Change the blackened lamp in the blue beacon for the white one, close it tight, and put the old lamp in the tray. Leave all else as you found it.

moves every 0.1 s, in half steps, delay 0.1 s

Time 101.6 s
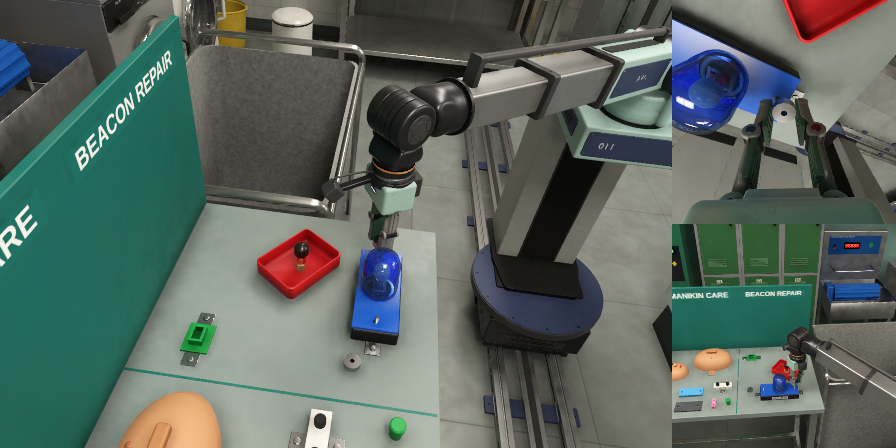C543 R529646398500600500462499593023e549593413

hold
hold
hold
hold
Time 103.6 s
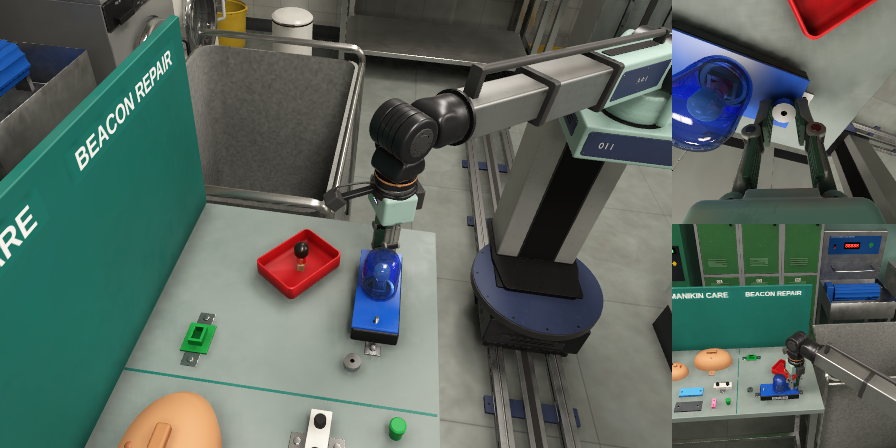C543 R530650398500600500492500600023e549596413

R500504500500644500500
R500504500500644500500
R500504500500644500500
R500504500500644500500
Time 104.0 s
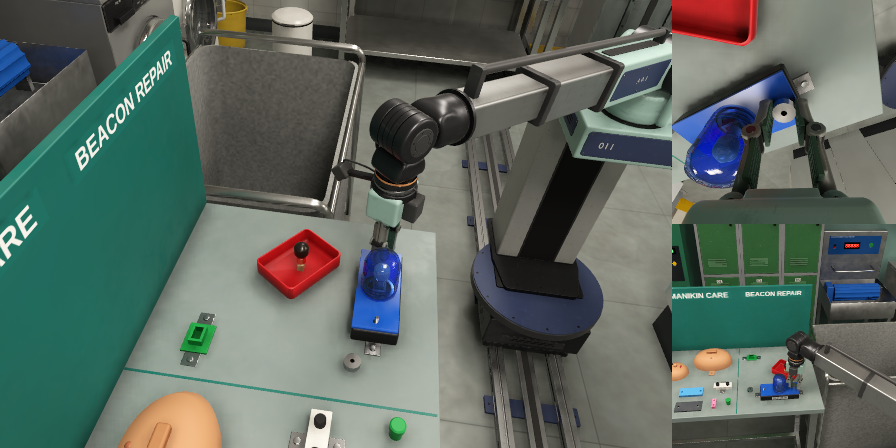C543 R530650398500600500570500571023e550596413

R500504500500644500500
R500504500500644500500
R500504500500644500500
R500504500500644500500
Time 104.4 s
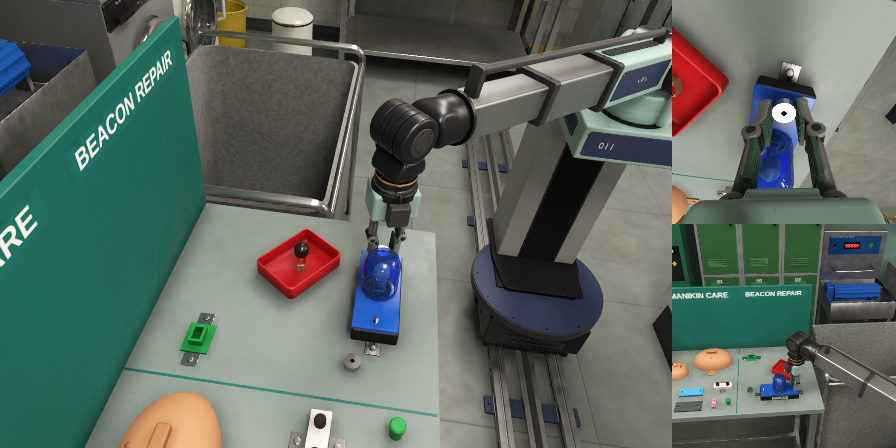C543 R530650398500600500600500493023e550596413

R500504500500644500500
R500504500500644500500
R500504500500644500500
R500504500500644500500
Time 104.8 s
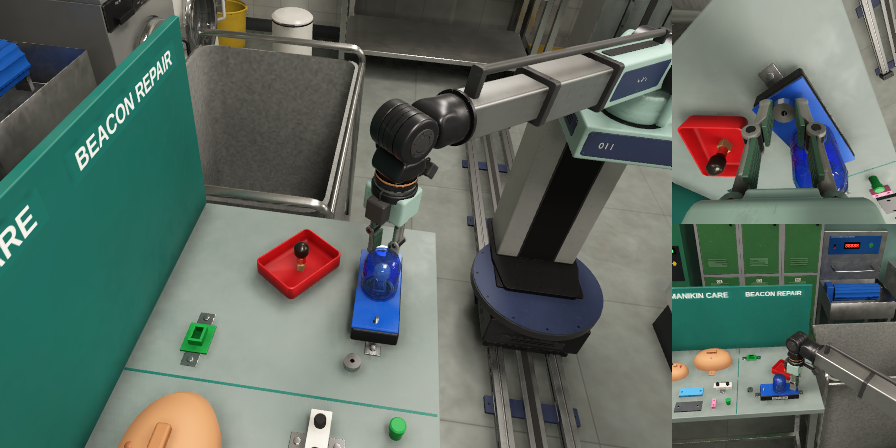C543 R530650398500600500560500420023e550596413

R498504499500644500500
R498504499500644500500
R500504500500644500500
R500504500500644500500
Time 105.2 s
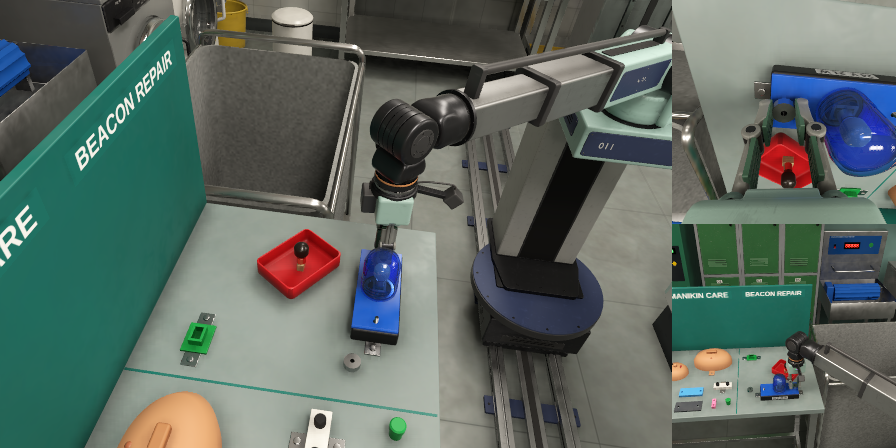C543 R530650398500600500479500402023e550596413

R500504500500644500500
R500504500500644500500
R500504500500644500500
R500504500500644500500
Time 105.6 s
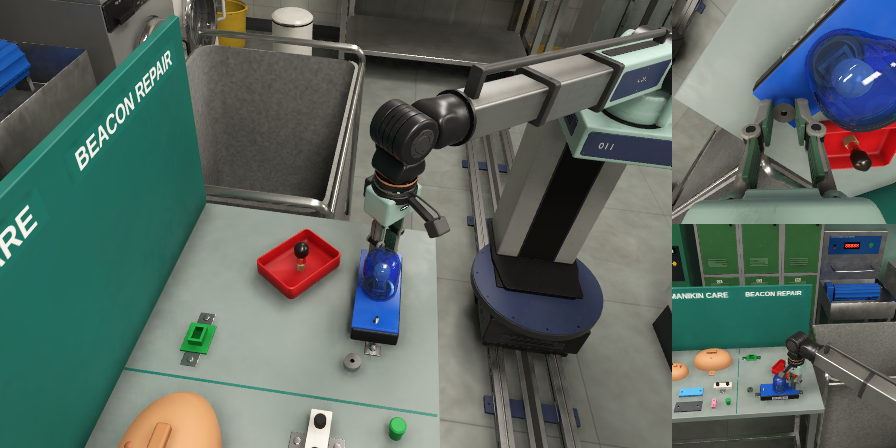C543 R530650398500600500412500452023e550596413

R500504500500644500500
R500504500500636500500
R500504500500594500500
R500504500500538500510
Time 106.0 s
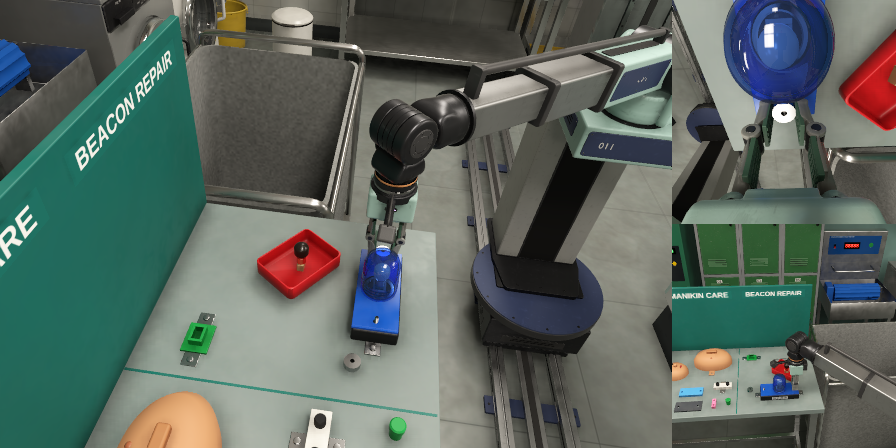C543 R530650398500600500406500533023e549596413

R500504500500464500507
R500502500500406500500
R500500500500368500500
R500498500500356500500
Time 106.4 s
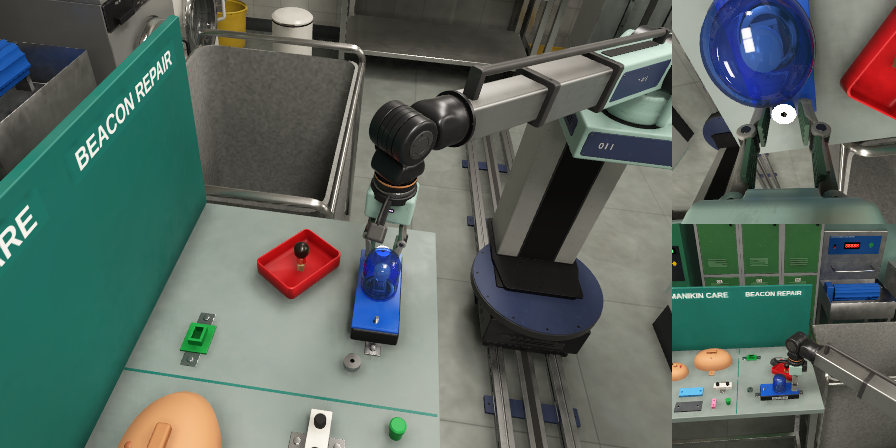C543 R530650398500600500400500510030e549596413

R500498500500352500500
R500498500500352500500
R500498500500352500500
R500498500500352500500
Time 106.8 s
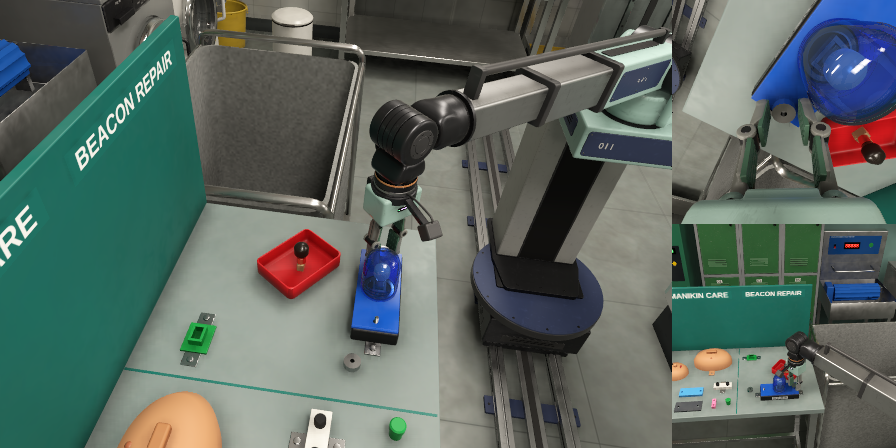C543 R530650398500600500429500429030e550596413

R500500500500352500500
R500500500500352500500
R500500500500352500500
R500500500500352500500
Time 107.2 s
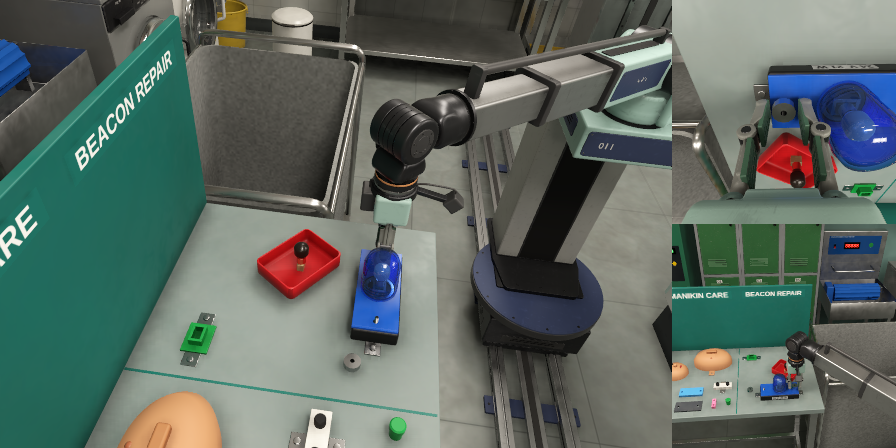C543 R530650398500600500511500401030e550596413

R500500500500352500500
R500500500500352500500
R500500500500352500500
R500500500500350500500
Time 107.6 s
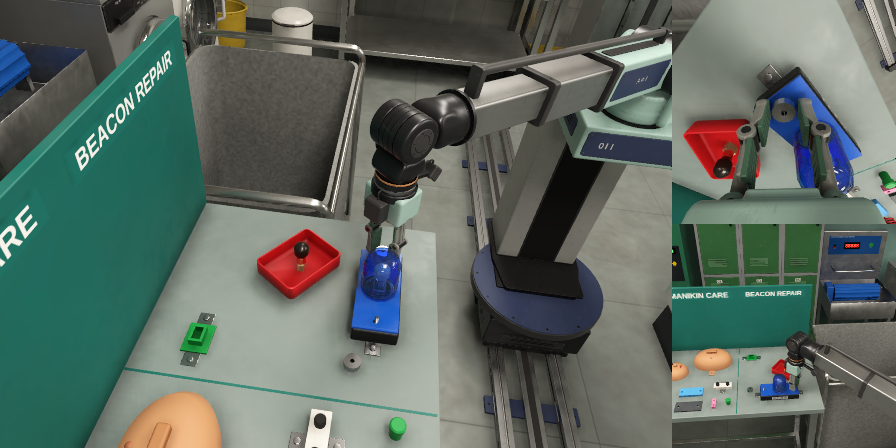C543 R530650398500600500584500446030e550596413

R500500500500350500500
R500500500500352500500
R500500500500352500500
R500500500500352500500
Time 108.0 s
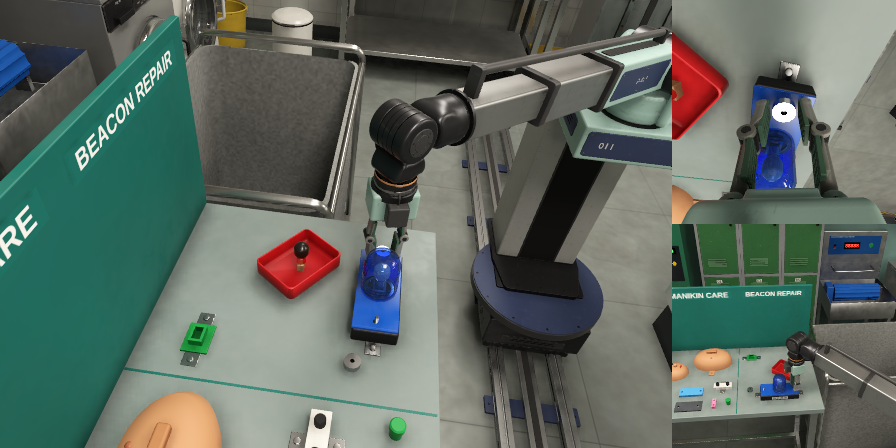C543 R530650398500600500595500532030e549596413

R500500500500352500500
R500500500500352500500
R500500500500352500500
R500500500500360500500
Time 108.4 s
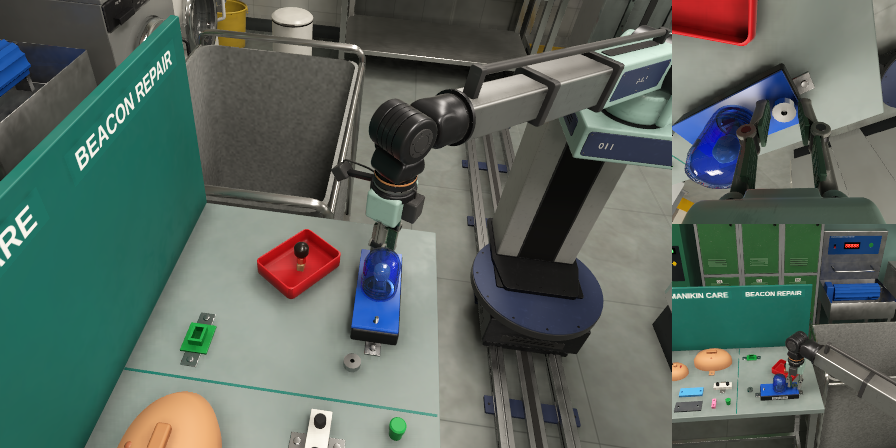C543 R530650398500600500534500594030e549596413

R500500500500404500500
R500500500500460500489
R500500500500536500500
R500500500500596500500
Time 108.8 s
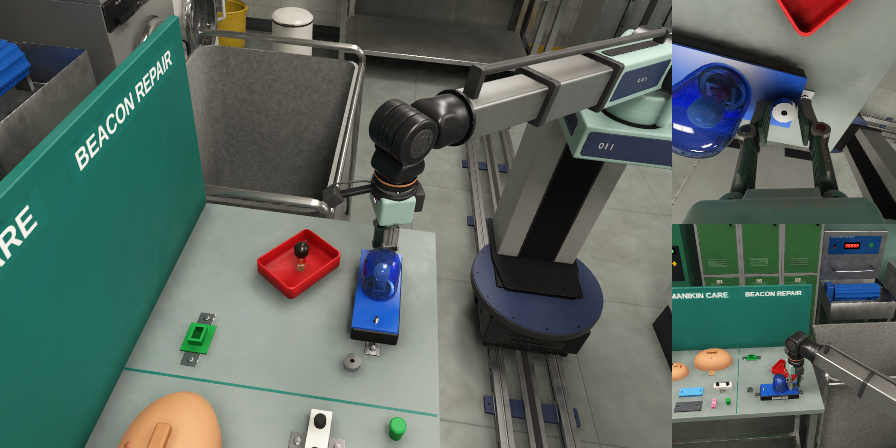C543 R530650398500600500484500599027e549596413

R500500500500634500500
R500500500500646500493
R500500500500648500500
R500500500500648500504
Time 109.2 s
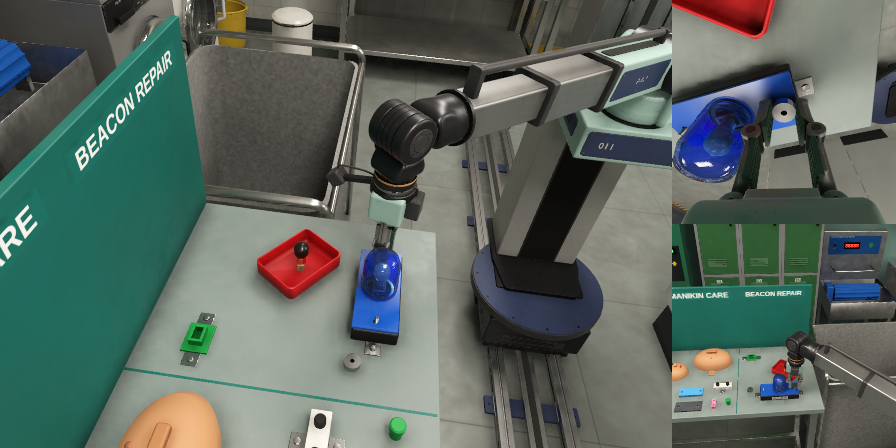C543 R530650398500600500557500582023e549596413

R500500500502648501500
R500500500502648501500
R500500500500648500500
R500500500500648500500
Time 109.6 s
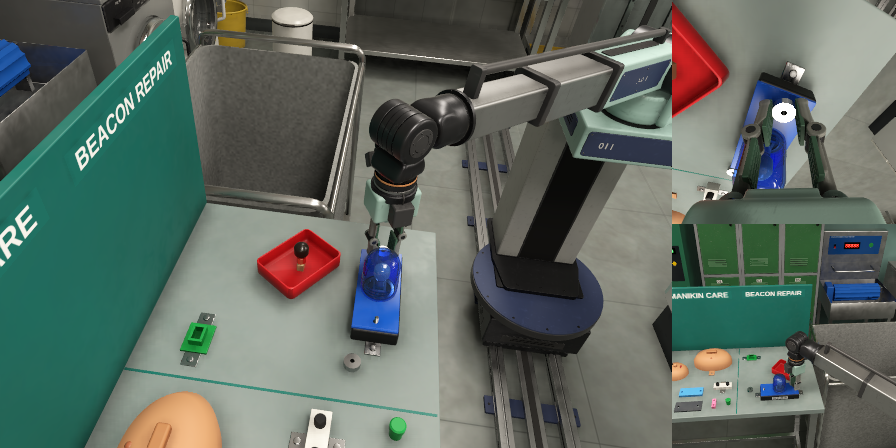C543 R530650398500600500600500507023e549596413

R500500500500648500500
R500500500500650500500
R500500500500650500500
R500500500500648500500
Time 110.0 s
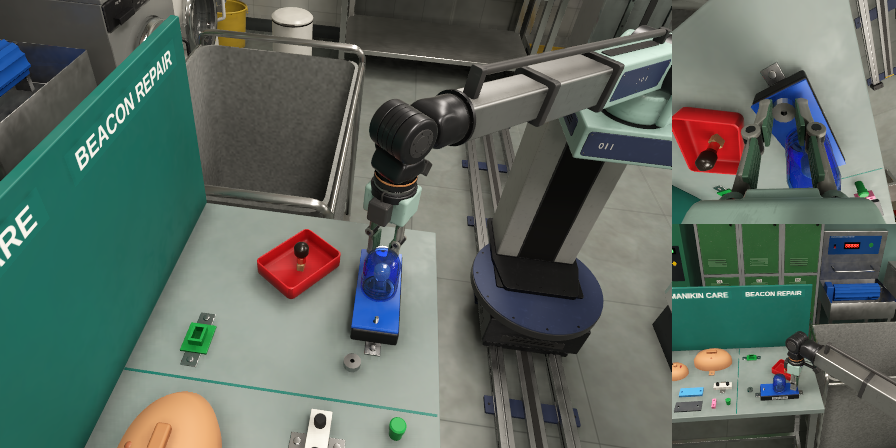C543 R530650398500600500568500426023e550596413

R500500500500648500500
R500500500500648500500
R500500500500648500500
R500500500500648500500
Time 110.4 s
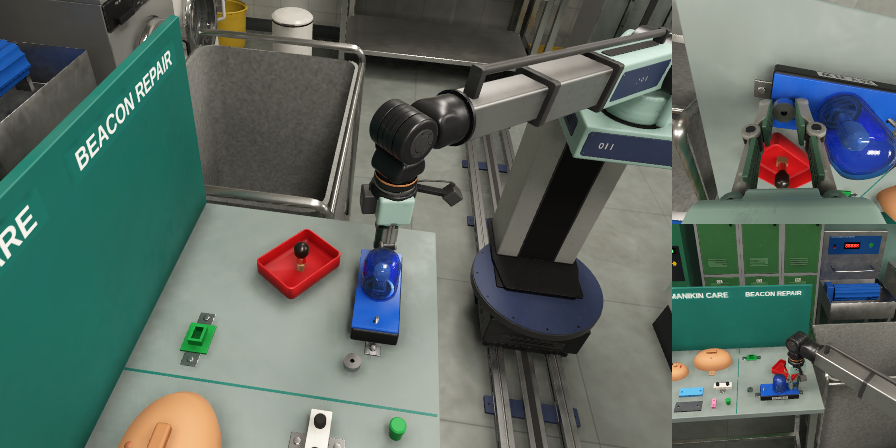C543 R530650398500600500485500401023e550596413

R500500500500648500500
R500500500500648500500
R500500500500650500500
R500500500500650500500
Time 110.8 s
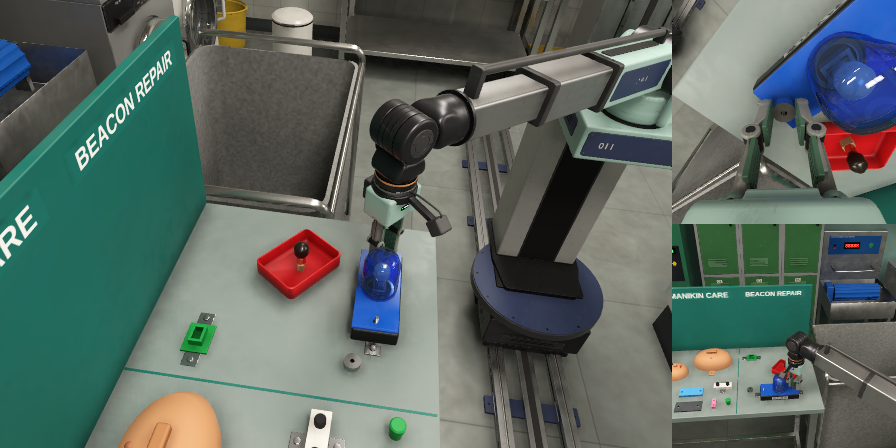C543 R530650398500600500414500449023e550596413

R500500500500648500500
R500500500500640500500
R500500500500598500500
R500500500500552500500
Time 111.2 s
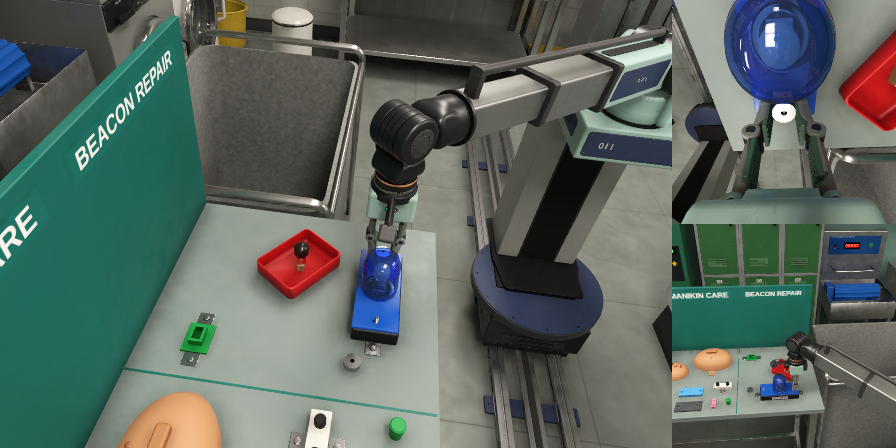C543 R530650398500600500406500533023e550596413

hold
hold
hold
R500500500500498500510
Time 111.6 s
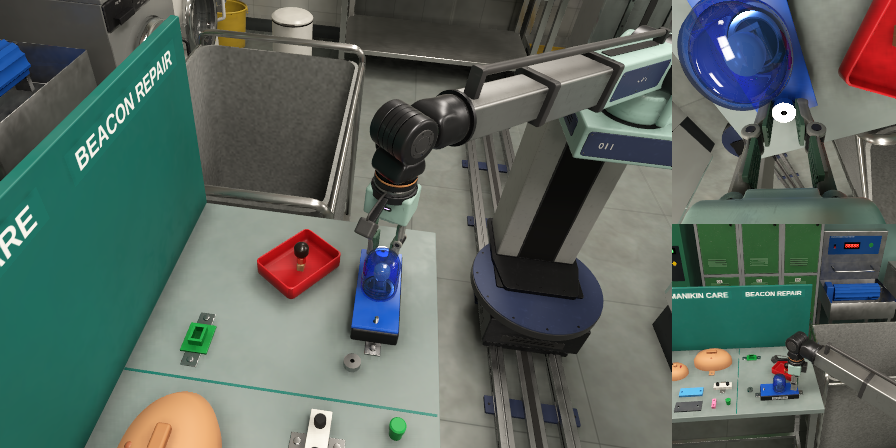C543 R530650398500600500411500546023e550596413

R500500500500488500506
R500500500500446500500
R500500500500400500500
R500500500500366500500
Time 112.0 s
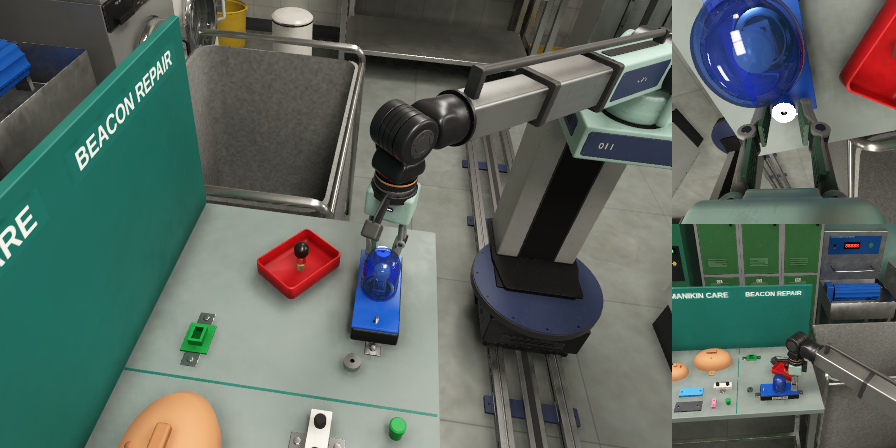C543 R530650398500600500402500520029e550596413

R500500500500356500500
R500500500500352500500
R500500500500352500500
R500500500500352500500
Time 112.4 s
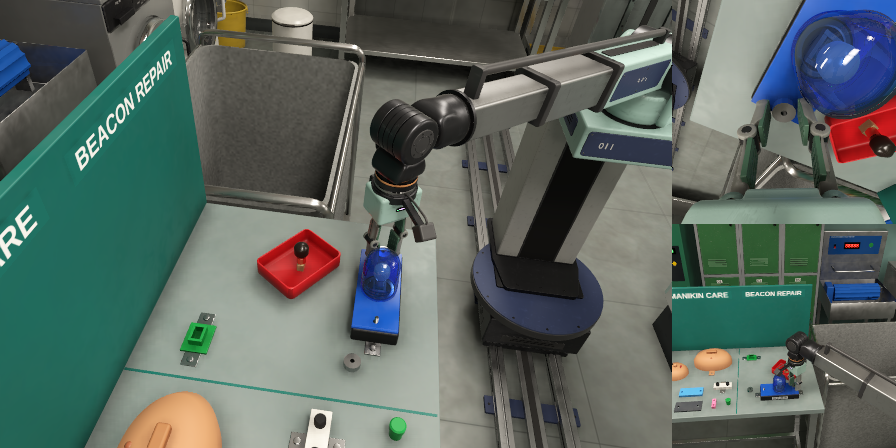C543 R530650398500600500422500437029e550596413

R500500500500352500500
R500500500500352500500
R500500500500352500500
R500500500500352500500
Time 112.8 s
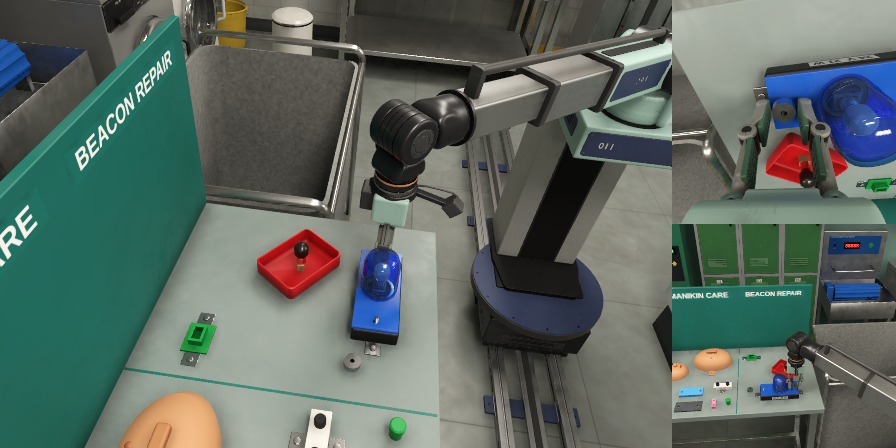C543 R530650398500600499500499400029e550596413

R500500500500352500500
R500500500500352500500
R500500500500352500500
R500500500500352500500
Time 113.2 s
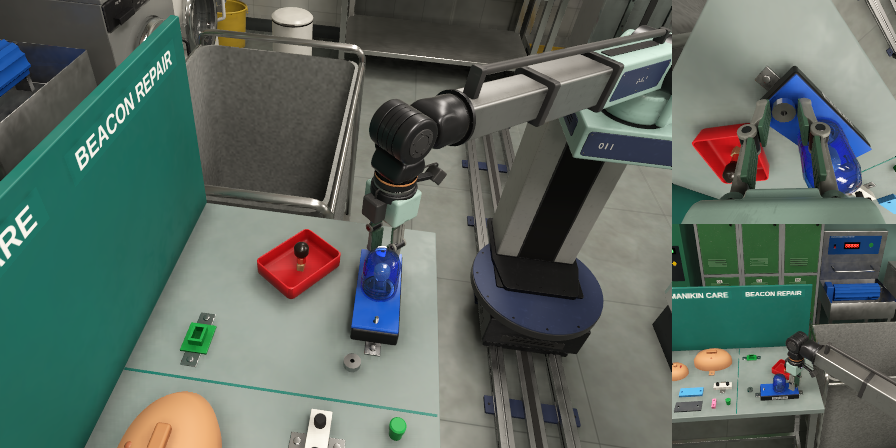C543 R530650398500600499578500437029e549596413

R500500500500352500500
R500500500500352500500
R500500500500350500500
R500500500500350500500
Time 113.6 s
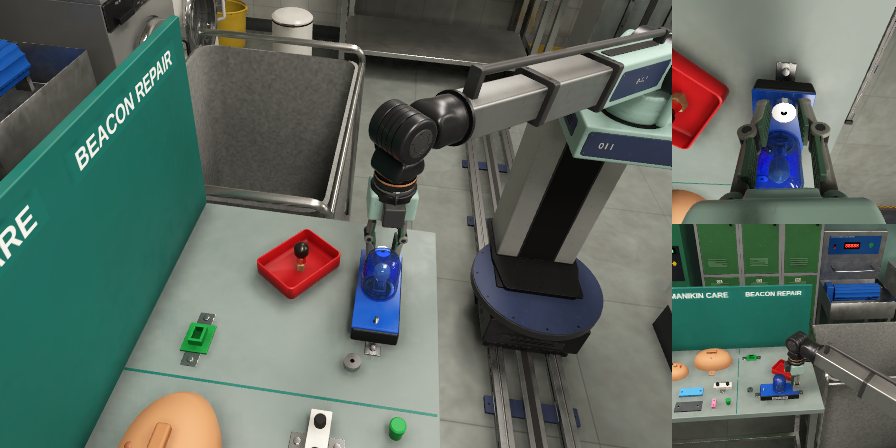C543 R530650398500600500598500522029e549596413

R500500500500352500500
R500500500500352500500
R500500500500352500500
R500500500500352500500
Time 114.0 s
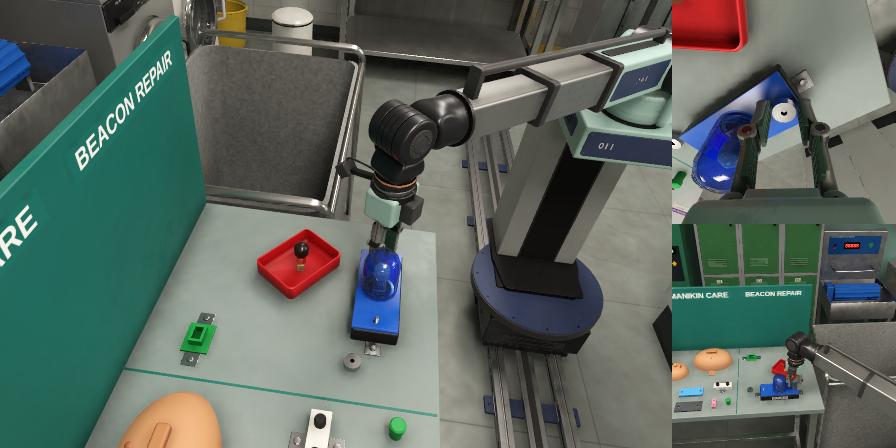C543 R530650398500600500544500590029e549596413

R500500500500360500500
R500500500500404500500
R500500500500460500489
R500500500500538500500
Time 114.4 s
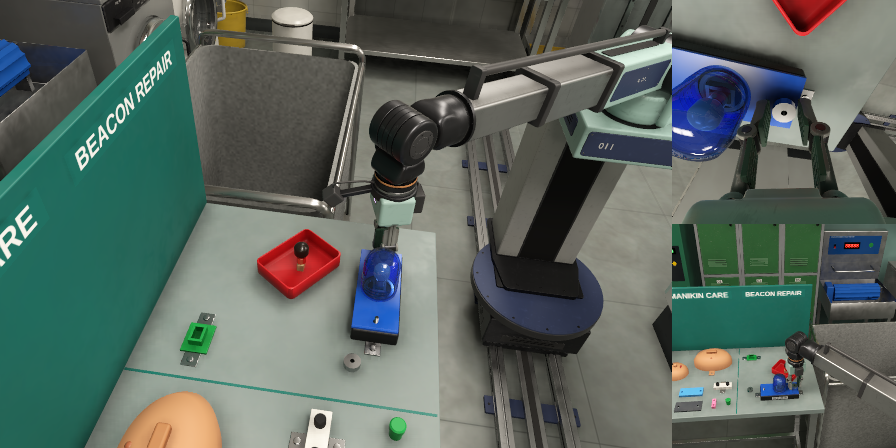C543 R530650398500600501483499599029e549596413

R500500500500596500500
R500500500500632500500
R500500500500644500500
R500500500500648500493
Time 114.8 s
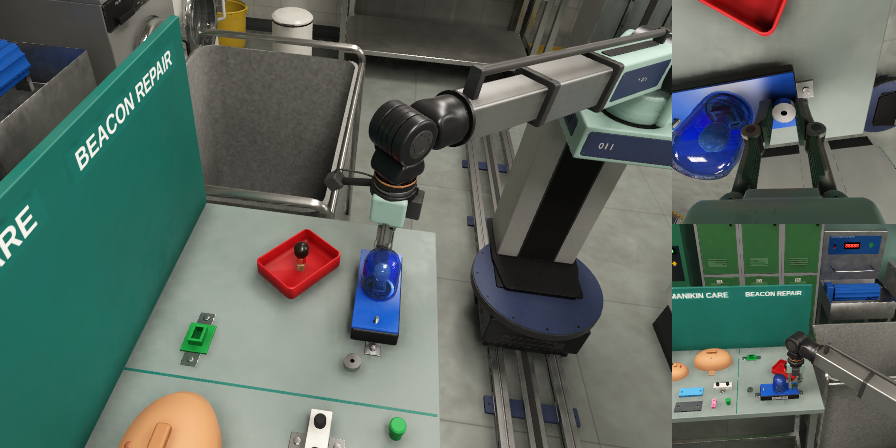C543 R530650398500600500547500588023e549596413

R500500500500650500500
R500500500500650500504
R500500500500648500500
R500500500502648501500
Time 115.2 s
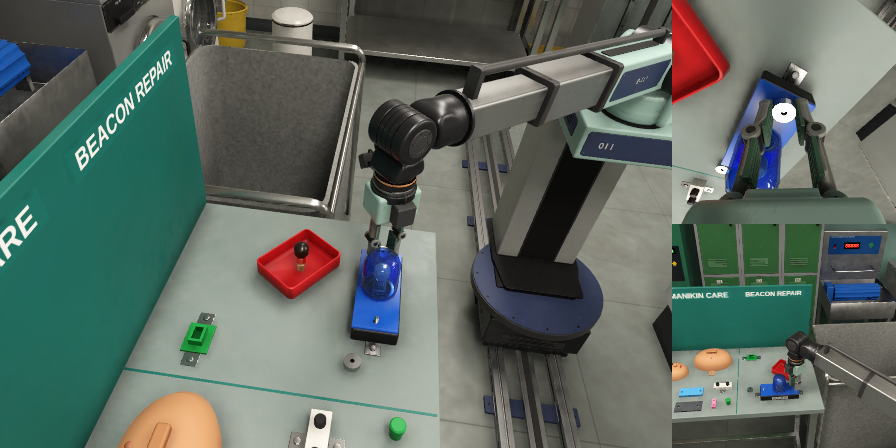C543 R530650398500600500598500518023e549596413

R500500500502648501500
R500500500502648501500
R500500500500648500500
R500500500500648500500
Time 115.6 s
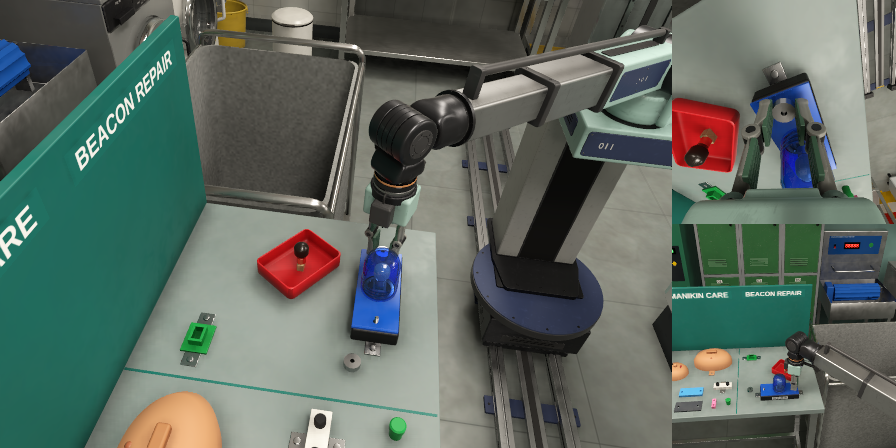C543 R530650398500600500576500435023e549596413

R500500500500648500500
R500500500500648500500
R500500500502650501500
R500500500502650501500
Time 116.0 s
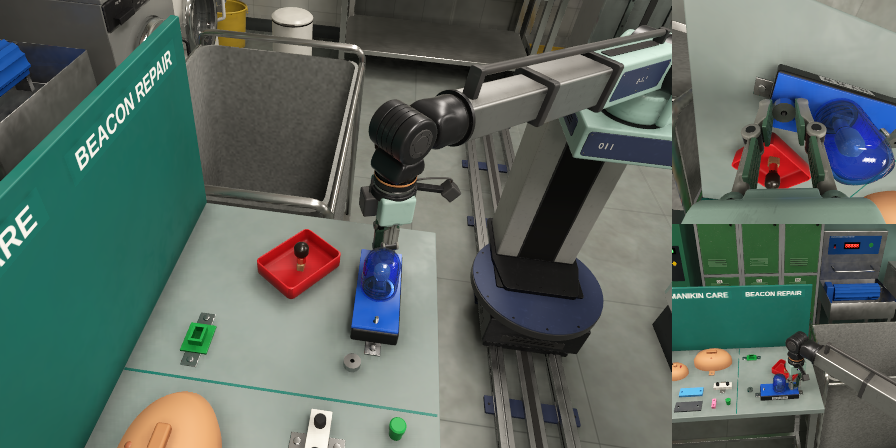C543 R530650398500600500496500400023e549596413

R500500500502648501500
R500500500500648500500
R500500500500648500500
R500500500500648500500
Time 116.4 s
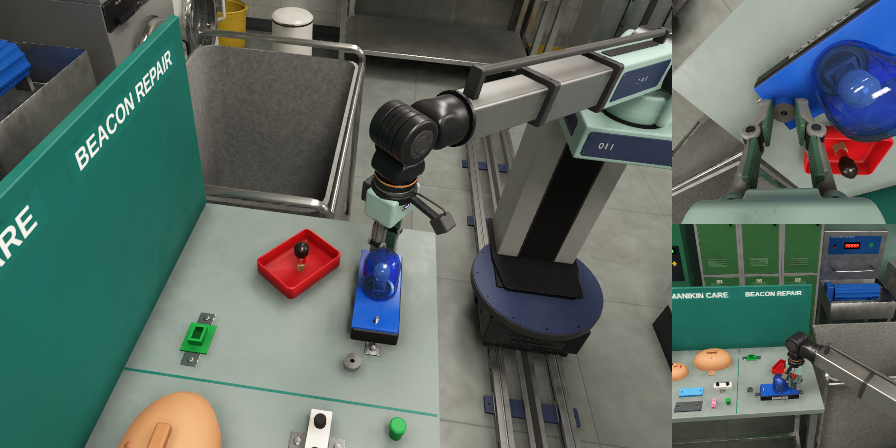C543 R530650398500600500420500440023e550596413

R500500500500648500500
R500500500500648500500
R500500500500640500500
R500500500500598500500
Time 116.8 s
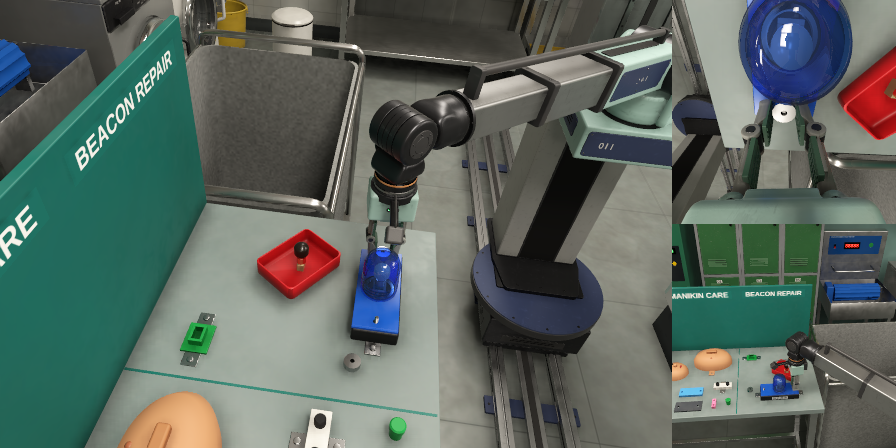C543 R530650398500600500403500524023e550596413

R500500500500540500510
R500500500500466500506
R500500500500408500500
R500500500500372500500
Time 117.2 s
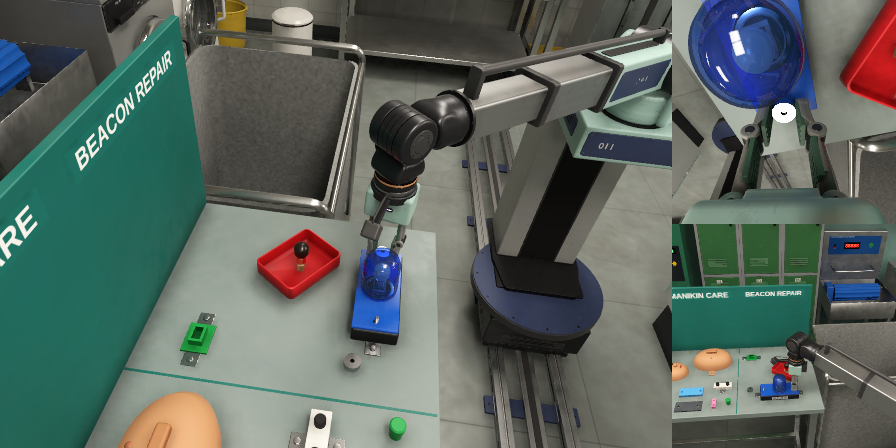C543 R530650398500600500402500521034e550596413

R500500500500360500500
R500500500500356500500
R500500500500356500500
R500500500500356500500
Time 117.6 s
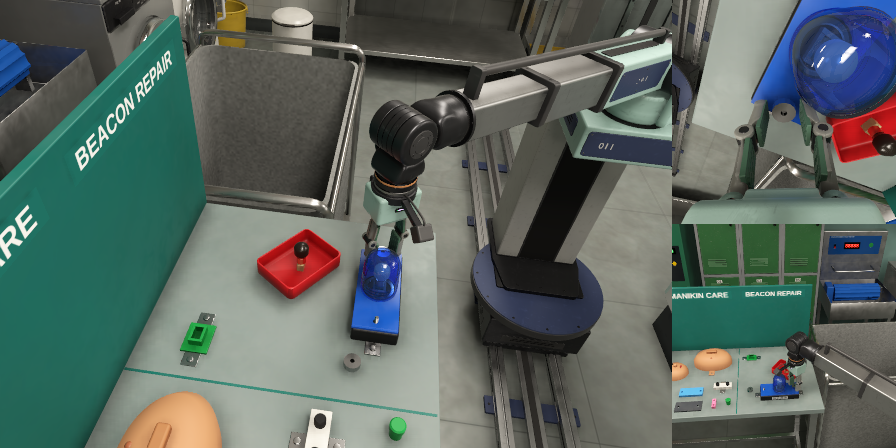C543 R530650398500600500420500440032e550596413

R500500500500358500500
R500500500500358500500
R500500500500356500500
R500500500500356500500
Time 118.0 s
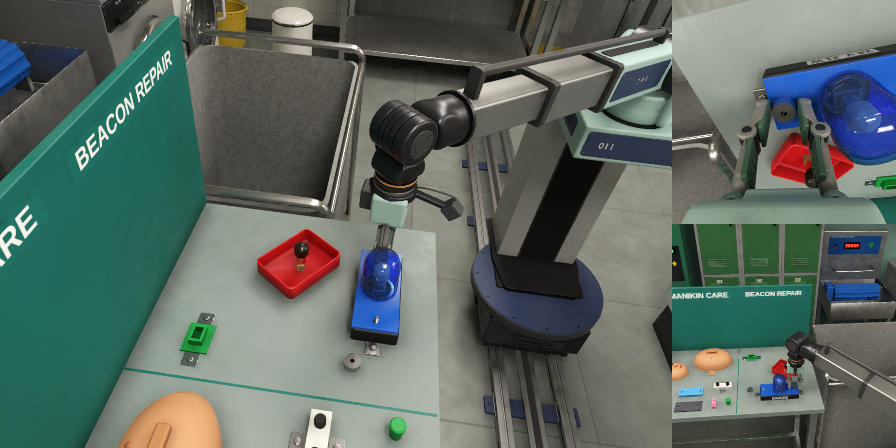C543 R530650398500600500493500400029e550596413

R500500500500356500500
R500500500500358500500
R500500500500358500500
R500500500500356500500
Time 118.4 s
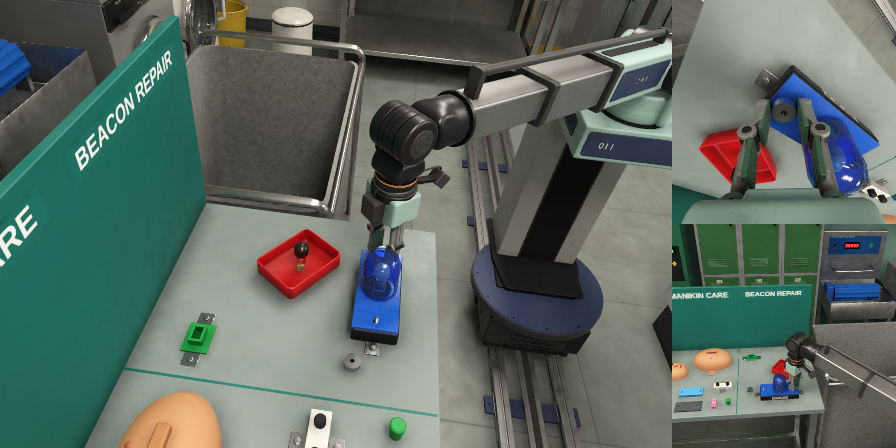C543 R530650398500600500571500430029e550596413

R500500500500356500500
R500500500500356500500
R500500500500358500500
R500500500500358500500
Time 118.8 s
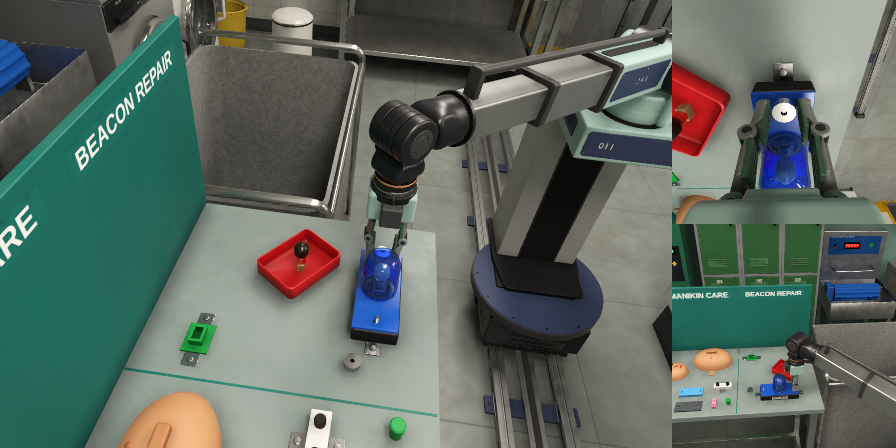C543 R530650398500600500600500509029e549596413

R500500500500356500500
R500500500500356500500
R500500500500356500500
R500500500500358500500
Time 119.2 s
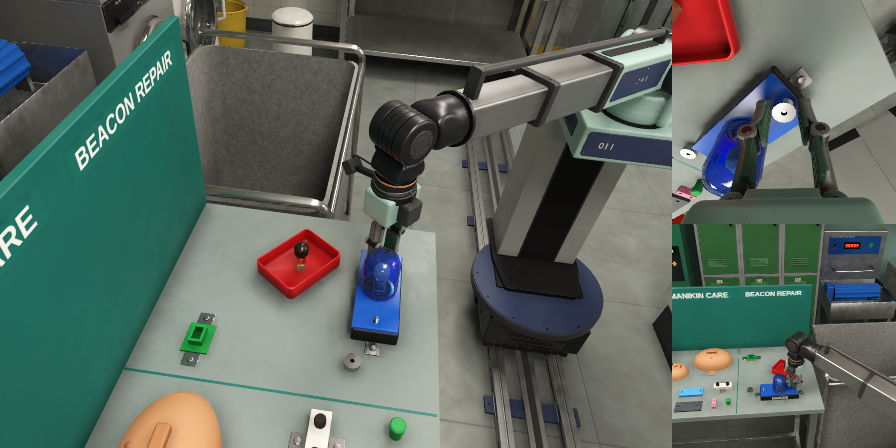C543 R530650398500600500558500582029e549596413

R500500500500358500500
R500500500500358500500
R500500500500364500500
R500500500500404500500
